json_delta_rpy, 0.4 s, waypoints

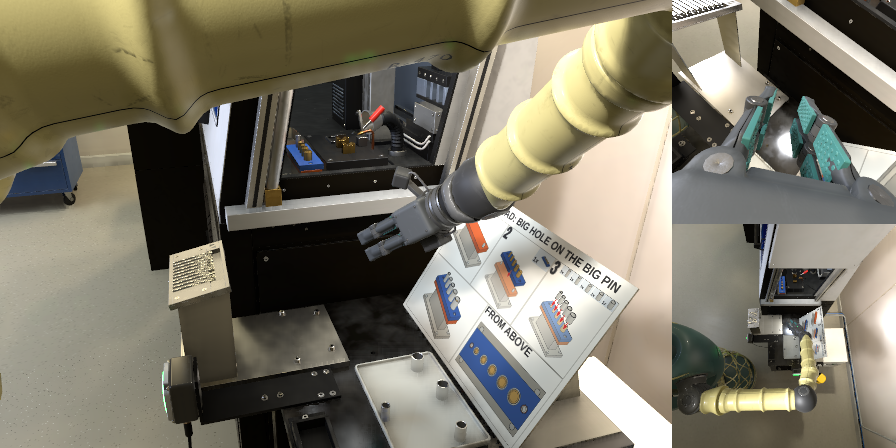R 730 84 243, -11 78 -62, 99 15 1, 29. Camera 205 -518 630, 53 74 -41, 81 -59 0

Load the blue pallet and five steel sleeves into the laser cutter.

{"arm": {"position": {"x": -65.7, "y": -87.6, "z": -95.5}, "rotation": {"roll": -0.3, "pitch": 0.2, "yaw": -1.1}}}
